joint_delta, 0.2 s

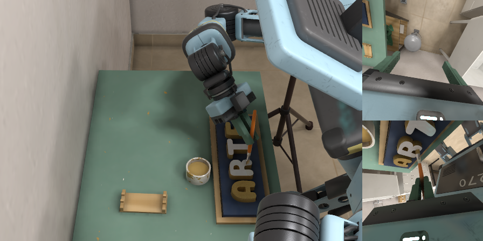R joints 106 32 -66 120 -61 78 132, 325 -13 131, -51 52 -68, -72 -70 0, 9. L joints 35 123 19 94 125 -105 14, 395 478 330, 0 0 -100, 0 100 0, 110. Torso joints 299. Base. Camera 525 749 1016, -3 -68 -73, -100 2 2

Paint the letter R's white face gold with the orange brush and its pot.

R497512502516503500504491 B500500500
